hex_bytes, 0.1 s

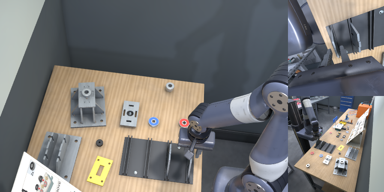R 230 1190 620, 0 100 0, -99 0 12, 28. Base. Camera 2092, 5 81 58, 100 -6 0

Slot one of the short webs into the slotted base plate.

7FE7FB86C800800800BF1800800800
